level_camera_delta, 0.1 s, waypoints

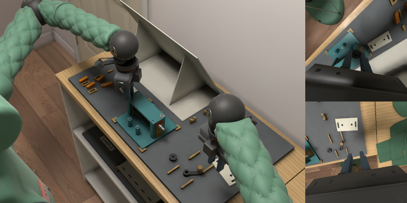R 164 862 578, 0 100 0, 62 0 -79, 23. L -87 906 885, 2 100 0, 26 0 97, 24. Camera 1033, -1 73 68, 100 1 0

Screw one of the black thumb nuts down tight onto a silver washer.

R500500500500500500500 L500499500501533499476
